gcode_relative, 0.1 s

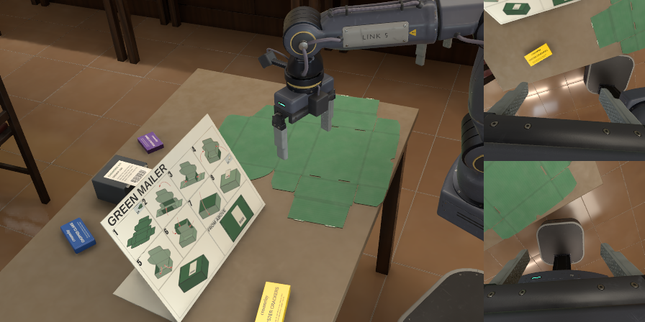R 371 -64 318, 0 0 -100, 0 -100 0, 110. L 274 523 416, 0 0 -100, 0 -100 0, 110. Base. Camera -334 1152 1093, 61 -47 -64, -66 -75 -8

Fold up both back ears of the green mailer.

M100 (base) 2.7 1.0 1.5
